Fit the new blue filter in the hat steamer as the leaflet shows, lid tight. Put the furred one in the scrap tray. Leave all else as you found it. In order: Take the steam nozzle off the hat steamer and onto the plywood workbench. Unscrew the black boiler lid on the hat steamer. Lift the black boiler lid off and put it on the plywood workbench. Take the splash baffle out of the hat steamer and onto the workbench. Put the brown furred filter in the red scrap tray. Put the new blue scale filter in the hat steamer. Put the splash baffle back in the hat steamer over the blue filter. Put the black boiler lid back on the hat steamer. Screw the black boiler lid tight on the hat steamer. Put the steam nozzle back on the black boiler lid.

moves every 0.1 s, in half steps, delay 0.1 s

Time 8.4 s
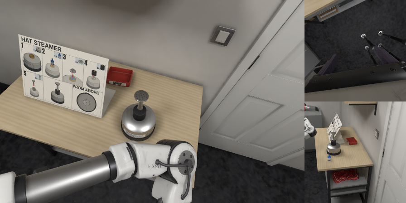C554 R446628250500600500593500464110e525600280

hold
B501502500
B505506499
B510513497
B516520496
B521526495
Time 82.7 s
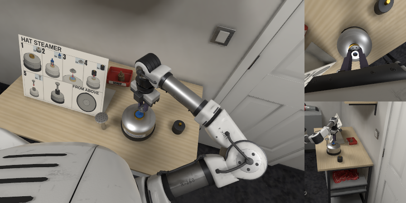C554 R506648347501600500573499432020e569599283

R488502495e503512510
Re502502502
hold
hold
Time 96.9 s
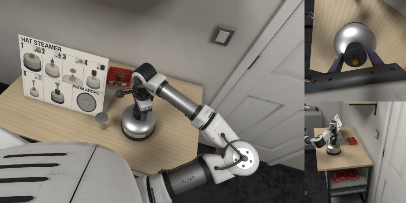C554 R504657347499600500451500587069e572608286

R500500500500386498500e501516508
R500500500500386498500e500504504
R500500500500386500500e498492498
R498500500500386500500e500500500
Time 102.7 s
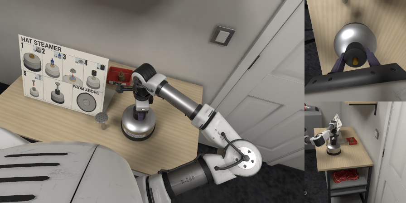C554 R504657346499600500488500599057e571605285

hold
R500500500500476500500
R500500500500434500500
R498500500500400502500
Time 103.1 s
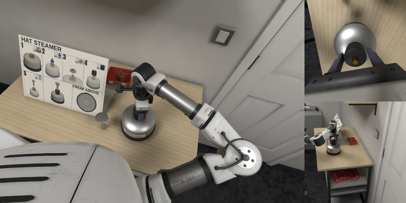C554 R504657346500600500483500599069e571605286

R500502500500388500500e510556521
R500500500500386500500e505528510
R500500500500386500500e501514506
R500500500500386500500e498494498
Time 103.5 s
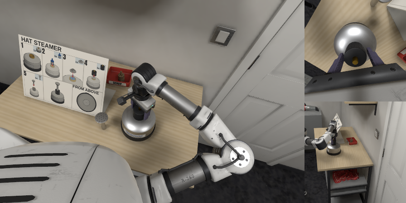C554 R504657346500600500421500562069e573613289

R500502500500386500500e500504502
R500500500500388500500e498492498
R500498500500388500500e502506502
R500500500500386500500e500496498
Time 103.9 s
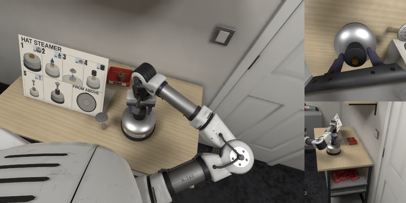C554 R504657346500600500401500488069e573613289

R500500500500386500500e500502502
R500500500500386500500e498492498
R500500500500386500500e500504502
R500500500500386500500e500494496
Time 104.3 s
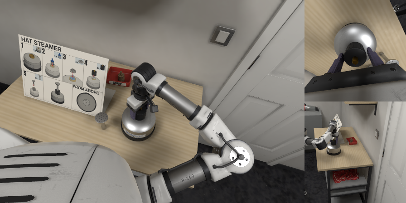C554 R504657346500600500439500421069e573613289

R500500500500386500500e500504502
R500500500500388500500e500496498
R500500500500388500500e502508502
R500500500500386500500e498492498
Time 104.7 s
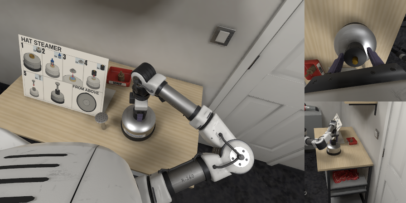C554 R504657346500600500513500401069e573613289

R500500500500386500500e500504502
R500500500500386500500e500504502
R500500500500386500500e500504502
R500500500500386500500e500500500
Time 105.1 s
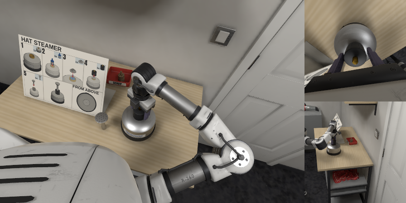C554 R504657346500600500580500440069e573614289

R500500500500386500500e500500500
R500500500500410500500
R500500500500452500500
hold
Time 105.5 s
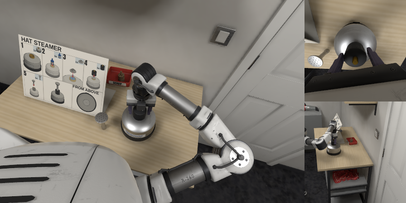C554 R504657346500600500600500510069e573614289

hold
R500500500500502498473
hold
hold
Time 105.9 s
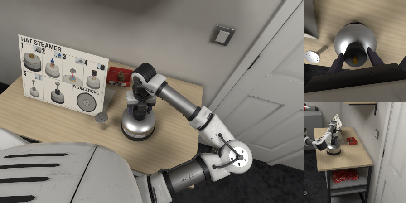C554 R504657346500600500599500516069e573615290

hold
hold
hold
hold
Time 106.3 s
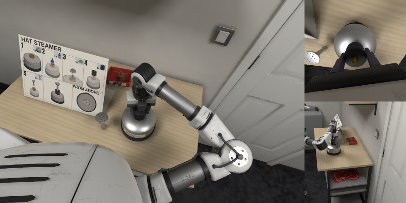C554 R504657346500600500599499515057e573615290

hold
R500500500500524500500
R500500500500564500500e497468486
R500500500500598502500
R500500500500612502500
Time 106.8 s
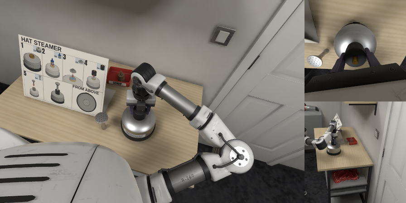C554 R504657346501600500600499497057e572612289

R500498500500614500500
R500498500500614500500e495476490
R500498500502614500500e497486492
R500498500502614500500e502502498
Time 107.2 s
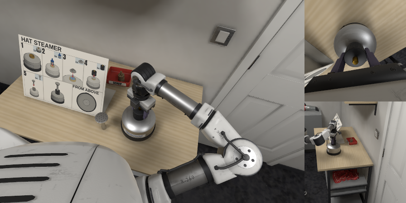C554 R504657346500600499568499427057e571603285

R500498500502614500500e502504500
R500498500502614500500e502504500
R500498500502614500500e498496496
R500498500502614500500e498494496
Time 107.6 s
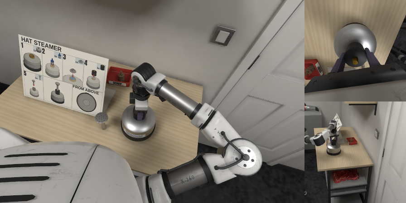C554 R504657346500600499496499400057e571604285

R500498500502612500500e498494496
R500498500502612500500e498496498
R500498500502614500500e500506502
R500496500502614498500e498496498
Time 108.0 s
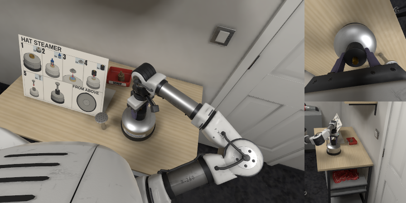C554 R504657346500600499427499432057e571603285

R500496500502614498500e500500500
R500496500502614498500e498494498
R500496500500614498500e502502502
R500496500500614498500e496488498
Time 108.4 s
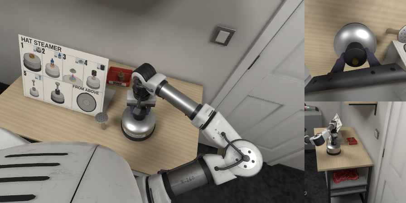C554 R504657346499600500400499505057e571604285

R500496500500614498500e498496502
R500496500500614498500e498498504
R500496500500614498500e500500502
R500496500500614498500e498492500
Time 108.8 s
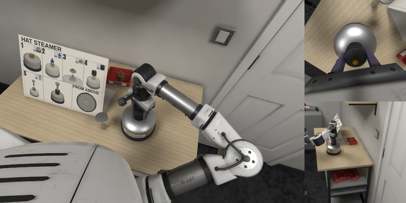C554 R504657346499600500433499574057e571604285

R500496500500590500500e500502504
R500496500500548500500
hold
hold
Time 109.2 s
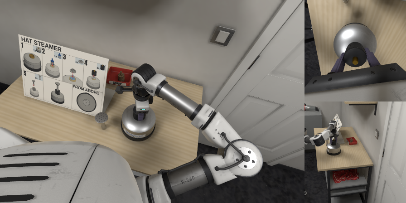C554 R504657346500600500487500599057e571604285

hold
hold
R500494500
R500492500
R500490500
hold
hold
R500490500500500500514
R500490500500500500512
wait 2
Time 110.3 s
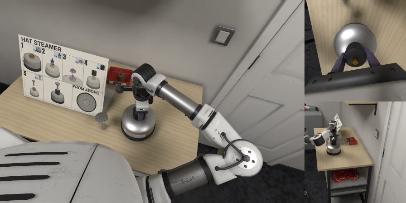C554 R504657347499600501487499599061e571604285

hold
hold
R500502498498480500500
R500502498498440498500e507534517
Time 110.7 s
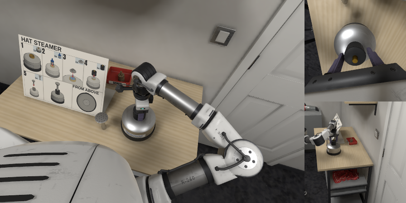C554 R504656346500600500487500599069e571604285

R500502500500404500500
R500502500500388500500
R500500500500386500500e505526510
R500500500500386500500e501512506
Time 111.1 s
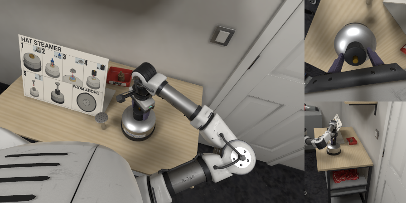C554 R504656346500600500429500571069e573612288

R500500500500386500500e500500500
R500500500500386500500e500504502
R500498500500386500500e498492498
R500498500500388500500e502504500
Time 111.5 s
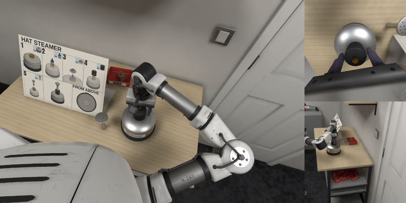C554 R504656346500600500400500499069e573613289

R500500500500388500500e500496498
R500502500500386500500e500504502
R500500500500386500500e500496498
R500500500500386500500e502504500
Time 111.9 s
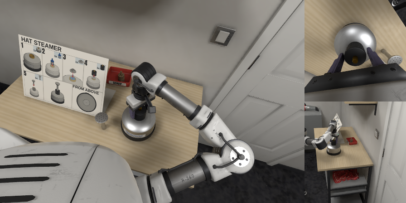C554 R504656346500600500430500429069e573613289

R500500500500386500500e500496498
R500500500500386500500e500502500
R500498500500388500500e500496498
R500500500500388500500e500504502
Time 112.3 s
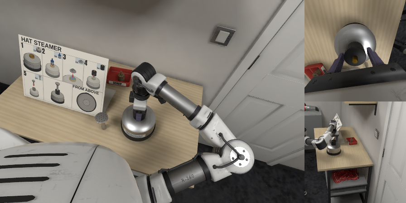C554 R504656346500600500501500400069e573613289

R500500500500386500500e500496498
R500500500500386500500e500502500
R500498500500386500500e500494496
R500500500500386500500e500504502
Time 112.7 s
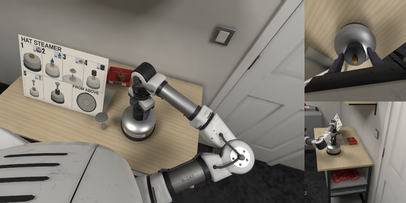C554 R504656346500600500572500430069e573613289

R500500500500386500500e498496500
R500502500500386500500e500504502
R500500500500406500500
R500500500500448500500
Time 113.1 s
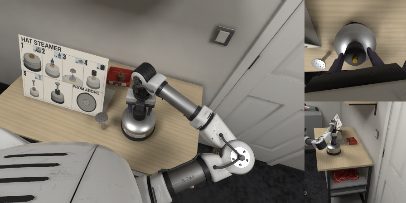C554 R504656346500600500600500502069e573613289

hold
hold
R500500500500500500473
hold
hold
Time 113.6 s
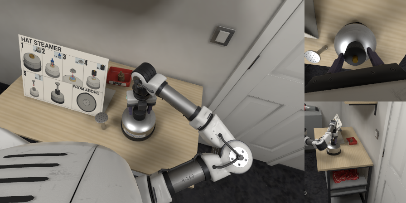C554 R504656346500600500599500516069e573615289

hold
hold
hold
R500500500500520500500
R500500500500562500500
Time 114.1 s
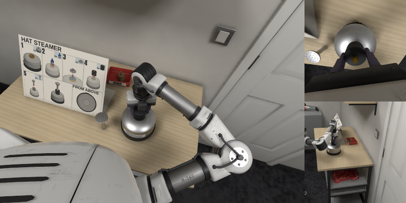C554 R504656346500600500599500516056e573615289

R500500500500598500500
R500500500500612500500e490446479
R500500500500612500500
R500498500500612500500e491464487
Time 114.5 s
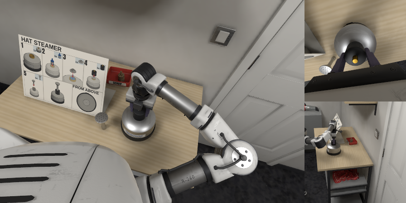C554 R504656346500600500592500461056e572608287

R500498500500614500500e495482494
R500498500500614500500e500502502
R500498500500614500500e498494498
R500498500500614500500e502502500
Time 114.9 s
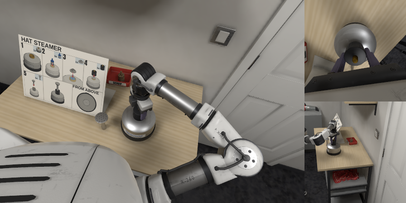C554 R504656346500600500537500407056e571603285

R500498500500614500500e500498500
R500498500500614500500e504506500
R500498500500614500500e500494496
R500498500500614500500e500498498
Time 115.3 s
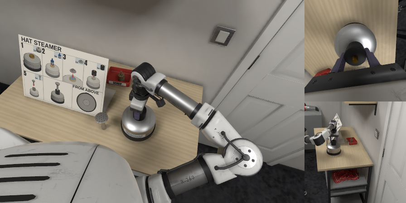C554 R504657346500600500460500408056e571603285

R500498498502612500500e502506500
R500498500502612500500e502502498
R500496498502614500500e500500498
R500496500502614500500e498494496
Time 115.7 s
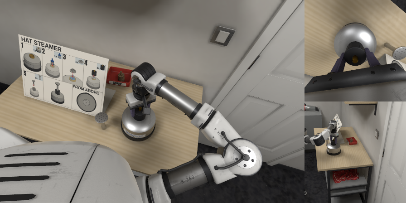C554 R504657346500600499407500463056e571604285

R500496500502614500500e502506500
R500496500502614500500e498492496
R500496500502614500500e500500498
R500496498502614500500e498498498
